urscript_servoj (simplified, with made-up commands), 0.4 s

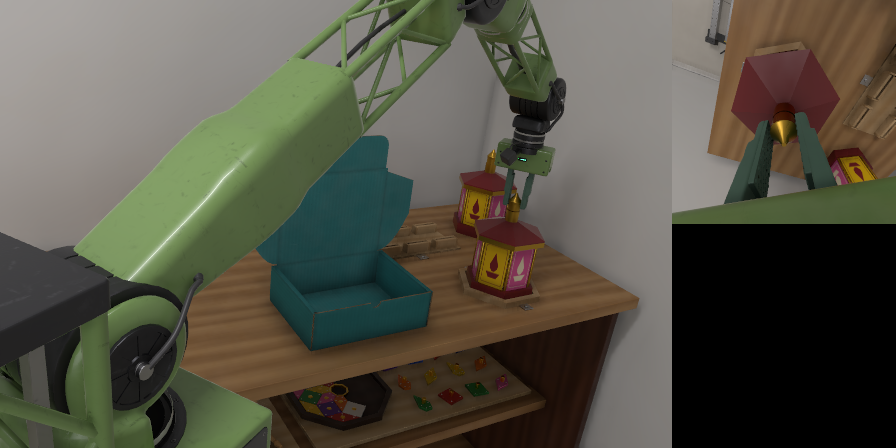R joints 8 57 66 0 56 168, 1063 -148 199, 0 0 -100, -6 100 0, 26. Torso joints 767. Base. Camera -297 -432 681, 82 43 -39, 50 -86 9
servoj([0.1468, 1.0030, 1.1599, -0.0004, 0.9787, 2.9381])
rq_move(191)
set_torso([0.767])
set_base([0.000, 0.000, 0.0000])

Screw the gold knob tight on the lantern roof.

rq_move(154)
set_base([0.000, 0.000, -0.0004])
